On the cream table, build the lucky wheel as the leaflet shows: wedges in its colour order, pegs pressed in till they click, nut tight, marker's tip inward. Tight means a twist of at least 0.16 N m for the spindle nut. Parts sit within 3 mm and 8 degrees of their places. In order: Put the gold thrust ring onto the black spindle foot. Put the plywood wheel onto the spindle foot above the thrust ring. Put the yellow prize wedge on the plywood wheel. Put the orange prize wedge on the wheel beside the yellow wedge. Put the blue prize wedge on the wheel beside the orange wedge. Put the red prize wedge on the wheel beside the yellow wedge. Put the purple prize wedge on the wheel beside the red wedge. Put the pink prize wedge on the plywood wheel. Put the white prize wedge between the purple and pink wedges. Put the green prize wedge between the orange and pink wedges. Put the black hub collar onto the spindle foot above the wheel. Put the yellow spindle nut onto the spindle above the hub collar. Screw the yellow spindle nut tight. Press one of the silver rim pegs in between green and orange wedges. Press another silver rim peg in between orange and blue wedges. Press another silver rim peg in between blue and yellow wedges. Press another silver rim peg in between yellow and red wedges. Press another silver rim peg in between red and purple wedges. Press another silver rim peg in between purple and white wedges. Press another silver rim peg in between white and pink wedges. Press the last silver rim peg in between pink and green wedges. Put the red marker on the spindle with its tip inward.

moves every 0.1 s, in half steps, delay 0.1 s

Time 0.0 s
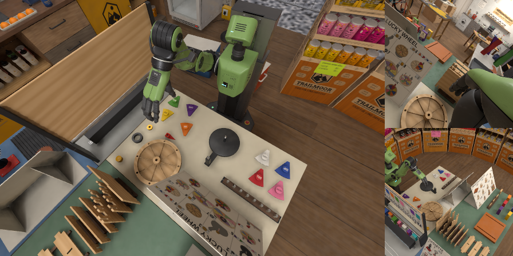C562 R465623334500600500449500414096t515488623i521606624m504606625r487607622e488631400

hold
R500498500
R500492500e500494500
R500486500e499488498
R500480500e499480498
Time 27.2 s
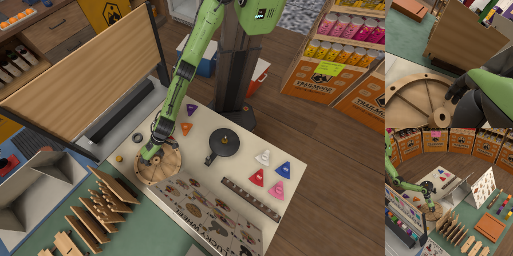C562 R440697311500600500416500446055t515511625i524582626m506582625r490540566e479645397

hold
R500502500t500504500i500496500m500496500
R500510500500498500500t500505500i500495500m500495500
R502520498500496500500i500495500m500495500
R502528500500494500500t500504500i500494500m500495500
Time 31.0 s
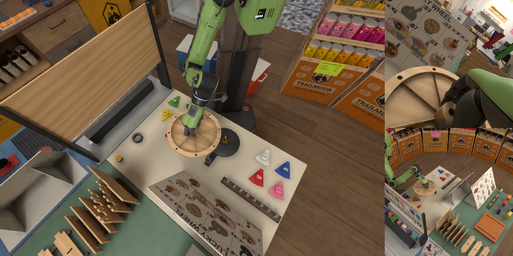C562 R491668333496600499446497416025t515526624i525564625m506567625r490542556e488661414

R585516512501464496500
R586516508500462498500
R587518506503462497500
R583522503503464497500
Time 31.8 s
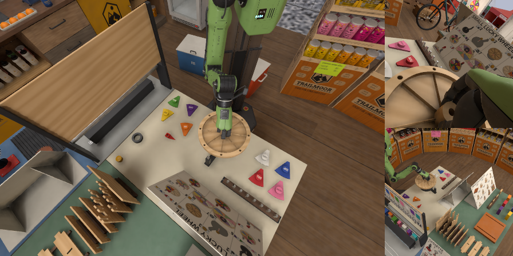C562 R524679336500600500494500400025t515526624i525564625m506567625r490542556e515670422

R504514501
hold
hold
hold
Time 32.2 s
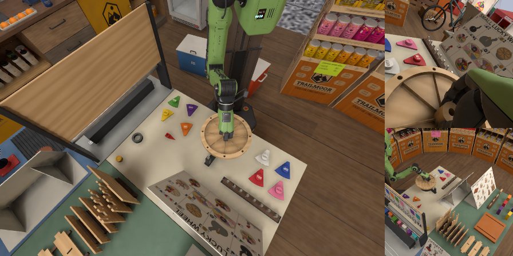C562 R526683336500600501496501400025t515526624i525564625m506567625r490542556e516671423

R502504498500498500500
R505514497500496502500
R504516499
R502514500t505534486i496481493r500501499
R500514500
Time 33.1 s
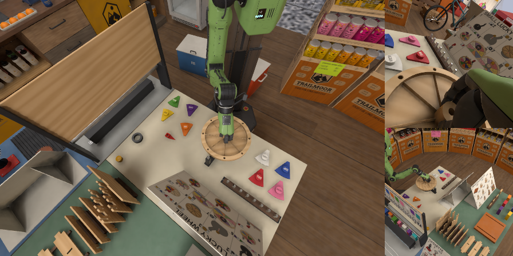C562 R526689336500600501498501400025t515526624i525564626m506567625r490543555e517671425

hold
hold
hold
R500510500
R500522500498502498500
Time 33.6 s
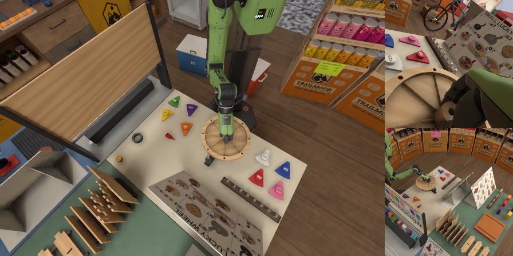C562 R526689336500600501498501400025t515526624i525564626m506567625r490543555e517671426

R500530502
R500530500498502498500
R500528500
R502518500
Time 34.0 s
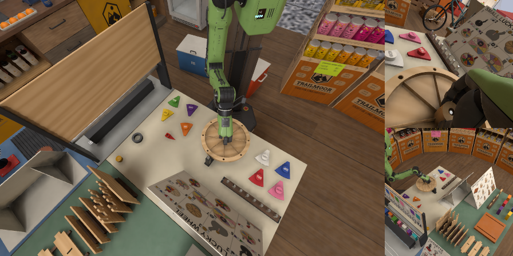C562 R526695336501600500497500400025t515526624i525564626m506567625r490543555e517672428

R502508500
hold
hold
R502498500500496502500t504531488i496482493m500486494
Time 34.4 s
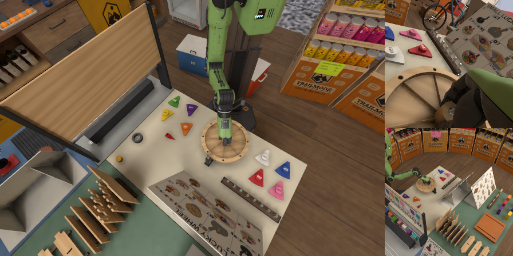C562 R526698336501600500497500400025t515526624i525564626m506567625r490543555e517672430

R502498500499492506500t503524492i496486495m500489496
R504498501500488508500t502519495i497488496m500492497
R504498501500486508500t502516496i498490497m501493498
R502498500500488508500t502513497i499491497m501494498
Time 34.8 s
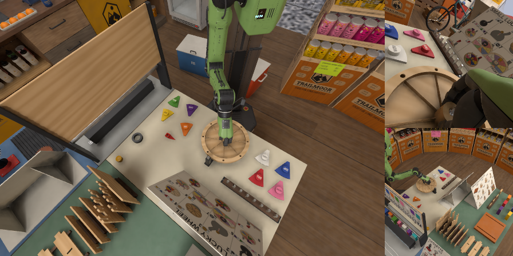C562 R526698336498600499502499400025t515525624i523565626m506567625r490543555e517672429

R500498500500488508500t502512497i499492498m500495498
R502498500500488508500t501511498i499493499m500496499
R502498500498488508500t500510498i499494499m500497499
R502498500498490508500
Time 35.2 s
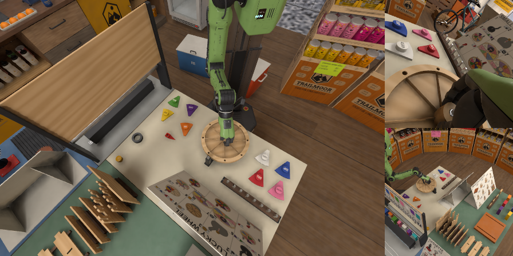C562 R527698336492600499511500401027t516524624i524565626m507567625r490543555e518672429

R500500502499492506500t500509498
Ri499495498
Rr500500501
R500500500t500508498
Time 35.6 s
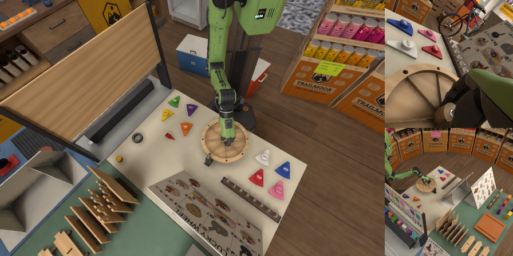C562 R527698336488599497517500401027t516524624i524565626m507567625r490543555e518672429

Rm500497499
R500500500t500506499i499496499m500498499
Rt500502500i500499500m500499500
Rt500499500i500501500m500501500
R500498500t500498500i500502500m500502500
R500496500t500497500i500504500m500504500
R500482500t500496500i500504500m500505500
R498468502500502500500t500492500i500512500m500509500r500498504
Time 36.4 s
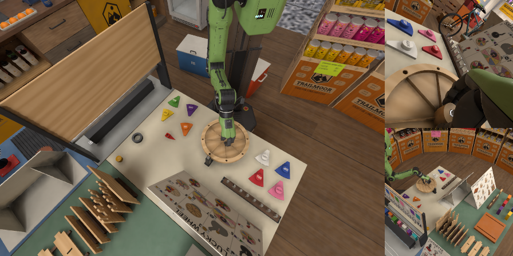C562 R526698336488599498517500401032t516521624i524567626m507570625r490543556e518672429

R483462504500510498500t500494500r500497506
R465468509500518498500t500497500r500498507
R448484512499526496500m499501500r500499505
R435502515501532496500r500500503
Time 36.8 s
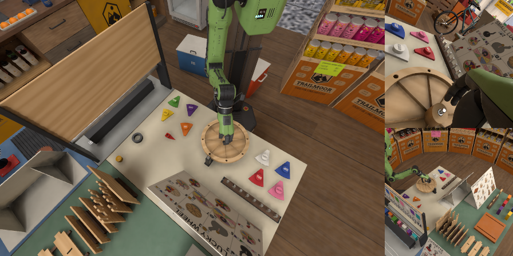C562 R523690337489599498510499401049t515515624i524579626m507578625r490540562e515671428

R432510514501536494500r500500502
R434512514499536494500
R434512514499536496500
R431512516499536496500
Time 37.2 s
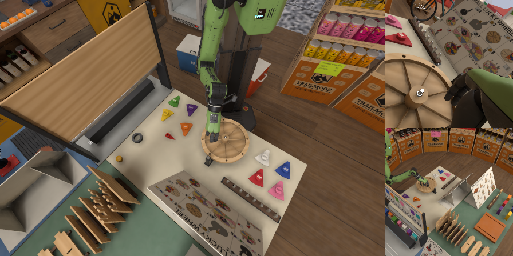C562 R508692340493600501481499402049t515515624i524579626m506579625r490540566e499669432

R433514516499536496500
R435514515499534496500
R436514513499534496500
R438514513499534496500
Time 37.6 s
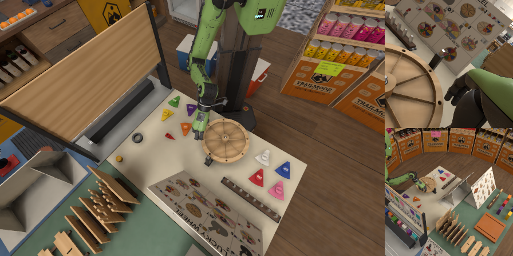C562 R495695344497600501459500409049t515515624i524579626m506579625r490540566e491667435

R446514513498530498500
R455512511498526498500
R468508507498518498500
R480506506500510500500
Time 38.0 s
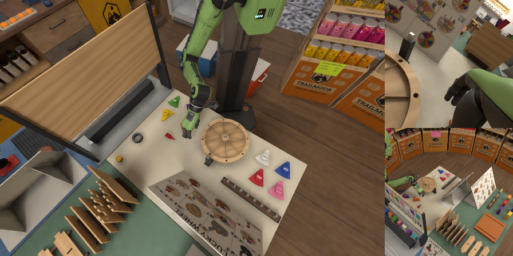C562 R484698346500600500439500421049t515515624i524579626m506579625r490540566e482663437

R489502502500504500500
R496500501500502500500
hold
hold
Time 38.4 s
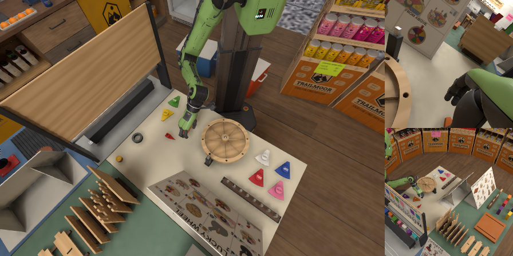C562 R481699347500600500435500424049t515515624i524579626m506579625r490540566e481663438

hold
B500500491
B500500475
B500500458
R498500502 B500500445
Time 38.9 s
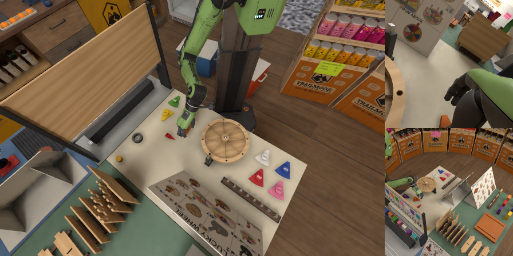C562 R478699349500600500433500426049t515515624i524579626m506579625r490540566e480663441

B500500436
R500500502 B500500433
B500500437
B500500445
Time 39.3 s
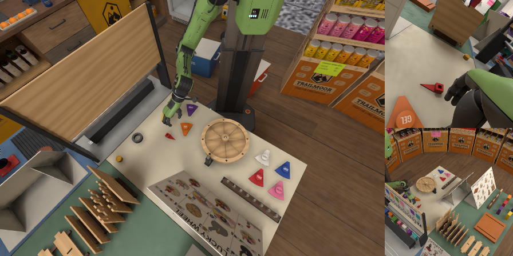C562 R458699367500600500420500440049t515515624i524579626m506579625r490540566e477663456

B500500458
B500500474
R502500498
hold
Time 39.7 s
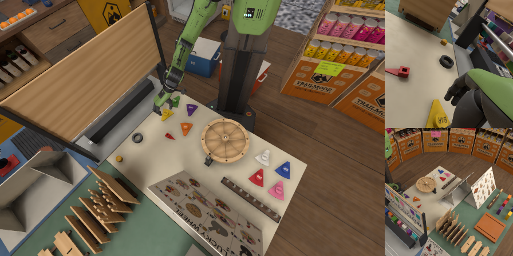C562 R446699382500600500413500451049t515515624i524579626m506579625r490540566e477663467

hold
R500498498
hold
R500500500
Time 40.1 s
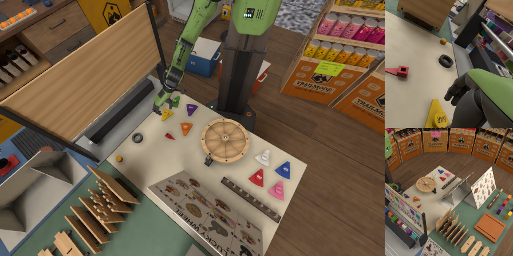C562 R446699381500600500413500451049t515515624i524579626m506579625r490540566e477663467

hold
hold
R498510502500498500500t500502500i500498500m500498500
R499522504500496500500t500505500i500495500m500495500
R499528504500496500500i500495500
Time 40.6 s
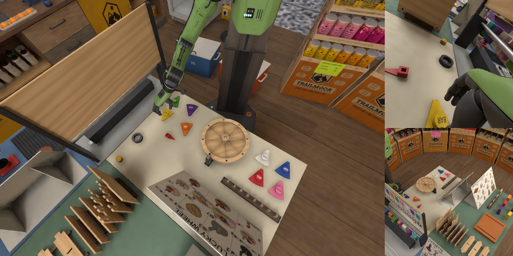C562 R446700381500600500413500450048t515515624i524579626m506578625r490540566e477663467

R498530502500494500500t500505500i500494500m500495500
R498526502500494500500t499504500i500494500m500495500
R500518502500496500500t499504500i500494500m500495500
R500508500t500504500i500493500m500495500
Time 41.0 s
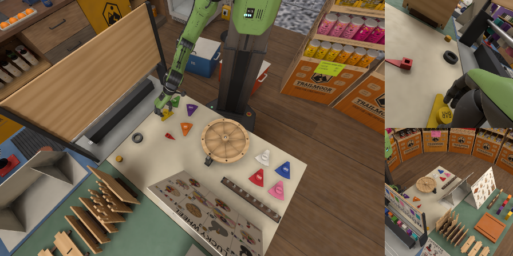C562 R446706382500600500415500447035t515521625i524571626m506572625r490540566e478663469

Rt500505500i500493500m500495500
Rt500505500i500493500m500495500
R500500500t500505500m500495500
Rt500502499i500497499m500499500
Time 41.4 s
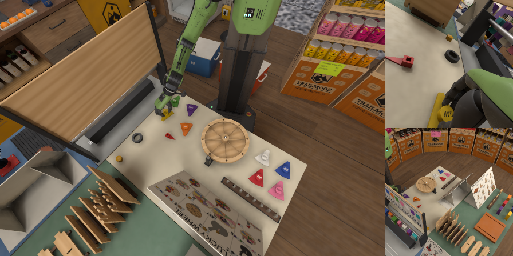C562 R446707382500600500416500446025t515525625i524564626m506566625r490540566e478663469

Rt501508498i499495498m500498499r500500499
Rt501514496i499493497m500496497r500500497
R500498500t502517496i499492498m500494498
R502484500m500494498r500500497
R508470497i498491498r500500497
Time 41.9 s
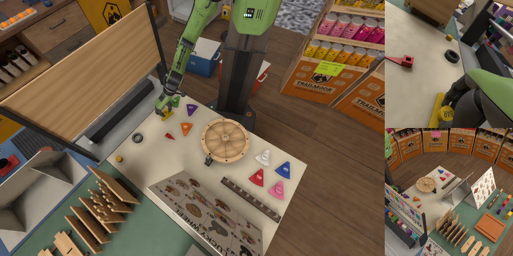C562 R446707382500600500416500446022t515526624i524563626m506565625r490540563e478663469

R531464490498492500500t501514496m500493497
R558464484500480500500i498491497r500500497
R578466479500472498500
R588470476500468498500t502515496r500501497
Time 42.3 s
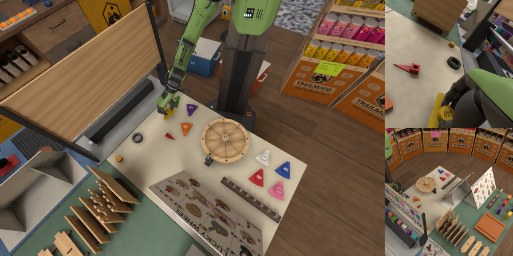C562 R452700380500600500420500440022t515526624i524563626m506565625r490540560e480664469

R591474473500466498500
R591474473499466496500
R589474474499466496500m500494498r500501499
R585476474499468496500
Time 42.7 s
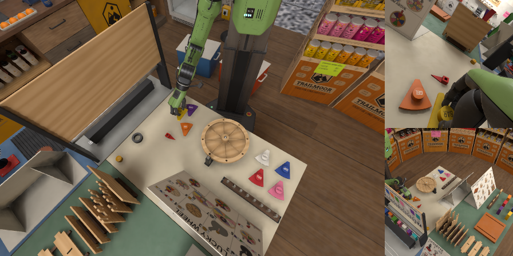C562 R471694375502600499437500423022t515526624i524563626m506564625r490541557e493670464

R574478478497472496500
R560482484500478498500r500501499
R543488488500484498500
R527494492500490498500
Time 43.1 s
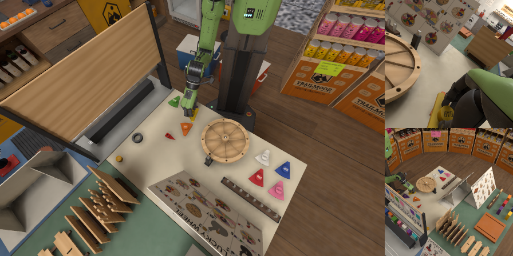C562 R487688370504600499456501410022t515526624i524563626m506564625r490543556e508673457

R514496496
hold
R502500500
hold
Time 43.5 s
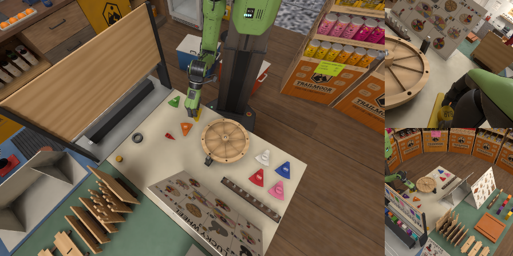C562 R490688369504600499459501409022t515526624i524563626m506564625r490543556e509673456

R500500500500500500500
R500500500
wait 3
B500500505
B500500518
B500500536
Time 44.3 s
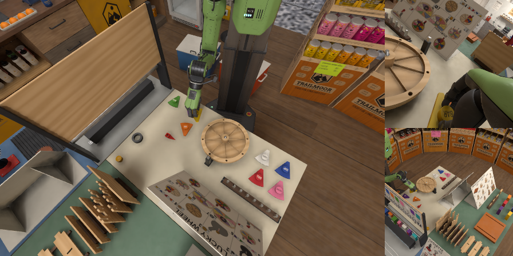C562 R491688368504600499459501409022t515526624i524563626m506564625r490543556e509673456

B500500552
R502500498 B500500561
B500500562
R502500500 B500500556
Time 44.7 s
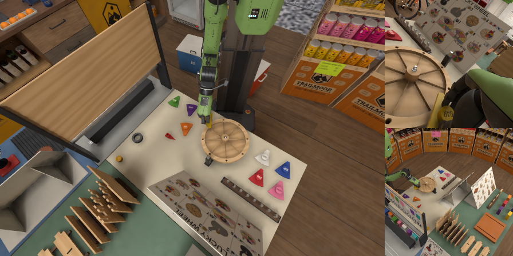C562 R507688358504600500474501403022t515526624i524563626m506564625r490543556e511673448

B500500544
R500500502 B500500527
hold
R498500502
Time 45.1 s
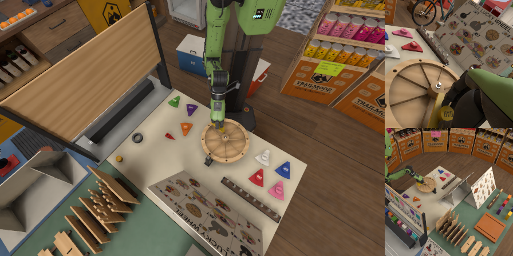C562 R519688353504600501486501401022t515526624i524563626m506564625r490543556e514673442

hold
hold
hold
R503508496498500500500
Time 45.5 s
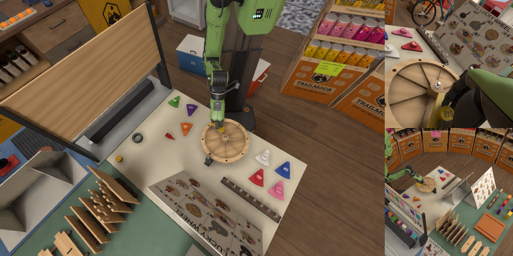C562 R519688353504600500485501401022t515526624i524563626m506564625r490543556e514673442

R503518494
R503522492498500498500
R503522492
R503524494
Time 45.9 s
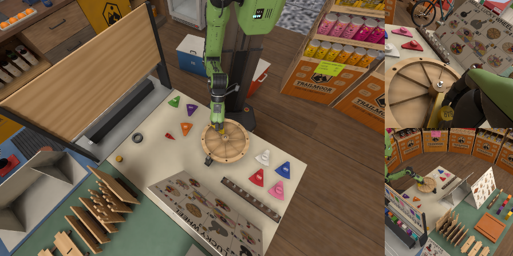C562 R519692352505600499485500401022t515526624i524563626m506564625r490543556e514673443

R500524498
R500518502
R497512504
R500512502
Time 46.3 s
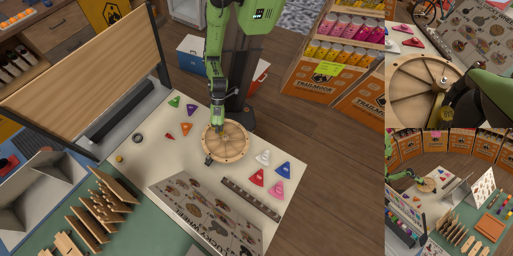C562 R519696351505600499485500401022t515526624i524563626m506564625r490543556e514673445

R500512500
hold
R500502500
hold
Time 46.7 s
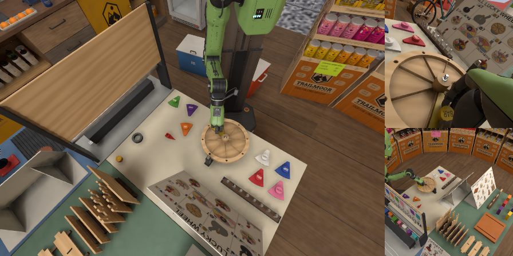C562 R519698351505600499485500401022t515526624i524563626m506564625r490543556e514673446

hold
Rt501508499i499496499m500497499
R500500500t500501500i500499500m500499500
R500498500t500499500i500502500m500502500
R500496500t500498500i500503500m500503500
R500484500t500497500i500504500m500504500
R500470500502500500500t500493500i500510500m500507500r500499502
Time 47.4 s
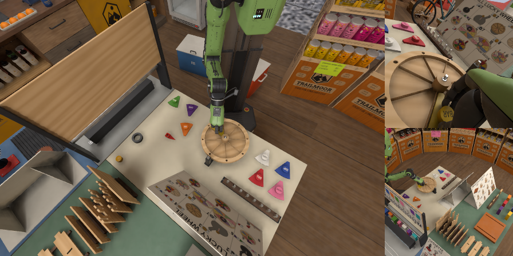C562 R519698351505600499485500401026t515524625i524565626m506566625r490543556e514673445

R497468504509496505500t500487499i500516499m500514500r500498506
R495472507517490510500t500491500i499513499r500498508
R495480509520484513500i499507500
R495488509522480513500r500499504
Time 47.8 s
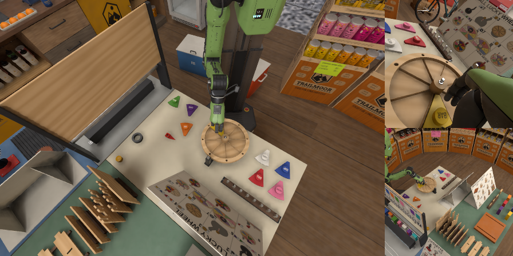C562 R518692353502600506489506401051t515513624i524580625m506579625r490541561e514673440

R497494508522476513500
R497496508520474513500i500499500r500500502
R497498508518474513500
R497500508517474510500
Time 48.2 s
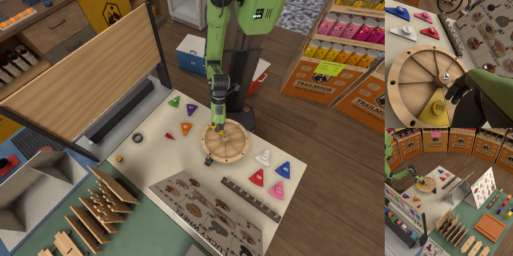C562 R517690355488597522506523403054t515512625i523581626m506582625r490540566e515672431

R497500506513472510500
R497500506511474510500
R499498506509480507500
R499498504505484505500
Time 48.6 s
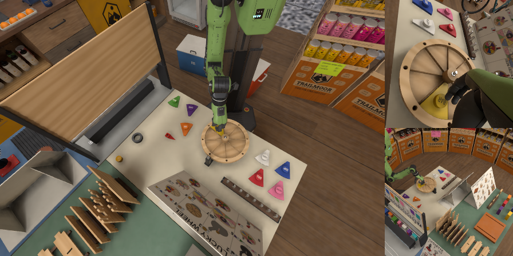C562 R516690357477594527521532408054t515512625i523581626m506582625r490540566e516671428

R499500504503486505500
R499502504504488503500
R500508502504492503500
R500514500
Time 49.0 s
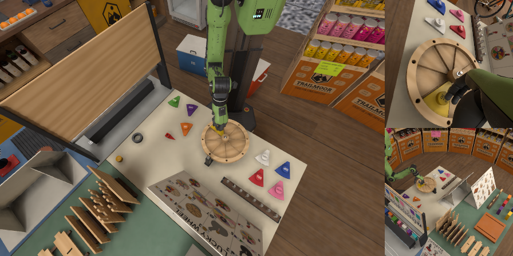C562 R515690358471592528530536412054t515512625i523581626m506582625r490540566e516671427

R500516500
R498512500
R485508492499502504500
R468506481501504506500i501502500
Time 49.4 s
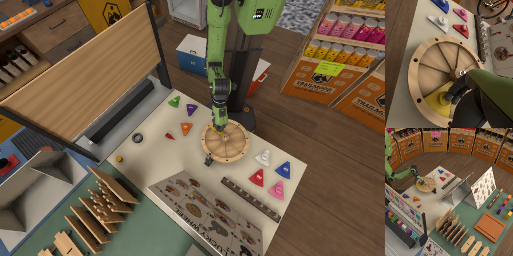C562 R515692357471592527532536412053t515512625i523580625m506582625r490540566e516671428

R459506464503506508500i501503500
R457506449503504508500i501505500
R466504439501504506500i500507500
R479504434i500509501
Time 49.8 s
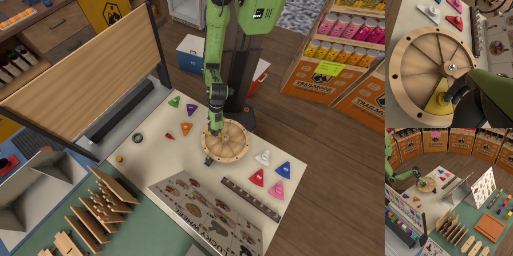C562 R507692349467590529527539412051t515512625i524575625m506582625r490540566e511668419

R494504432500502500500i501510501
R505504436500502498500i501511501
R511504451499500496500i502512501
R511504467i502513500
